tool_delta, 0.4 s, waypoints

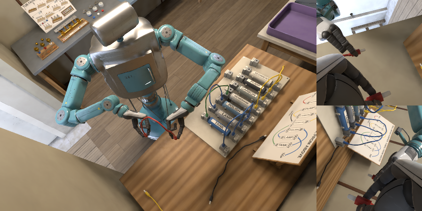R -229 814 291, 23 50 -84, 96 0 27, 3, tips 16 35 124, 16 60 125, 7 45 62. L -84 816 271, -7 50 -86, 100 1 -7, 3, tips 15 -34 124, 16 -59 125, 7 -45 62. Base. Camera 1147, -18 87 47, 98 20 0

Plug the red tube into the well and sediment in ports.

R500499500500500500497t501516495i503485495m500499500 L501499500499501499497t501485495i503515494m500500500 B500500500
